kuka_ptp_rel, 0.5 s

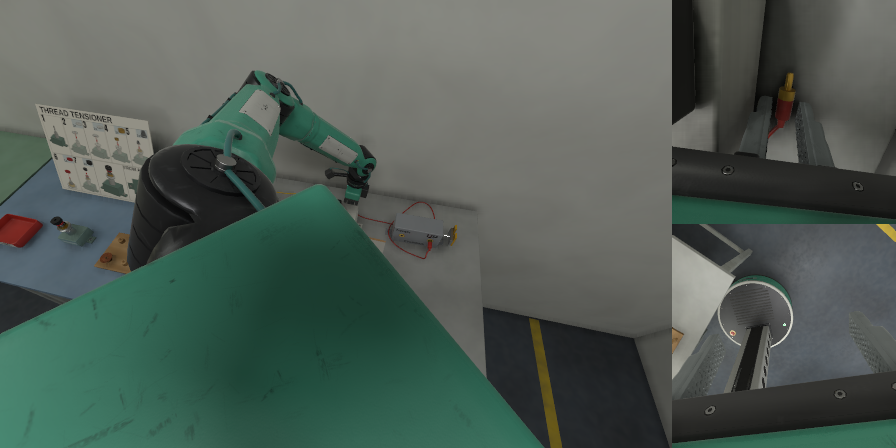R joints -24 132 34 114 -54 78 -139, 488 -309 595, 0 0 -100, 0 -100 0, 110. L joints 56 59 -104 65 -86 53 -40, 476 562 19, -17 -2 -99, 72 69 -13, 22. Torso joints 916. Base. Head 57 56. Camera 94 61 845, 30 47 -83, 84 -54 0

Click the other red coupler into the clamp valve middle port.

R: PTP_REL {A1 -0.10, A2 0.10, A3 0.04, A4 -0.10, A5 0.03, A6 -0.02, A7 -0.03}
L: PTP_REL {A1 -0.21, A2 -0.34, A3 -0.07, A4 -0.41, A5 -0.23, A6 -0.29, A7 0.20}
L: GRIP(0.4)
